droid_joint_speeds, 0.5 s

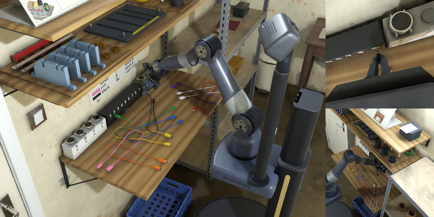R joints 13 45 74 11 33 -20, 668 -113 969, 47 0 -88, -1 -100 0, 11. Torso joints 528. Base. Camera -216 1256 2085, 39 -69 -60, -88 -48 -1

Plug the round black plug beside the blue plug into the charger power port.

[-0.01, 0.07, -0.14, -0.03, 0.06, 0.03, 1.00, 0.000, 0.000, 0.000, 0.000]
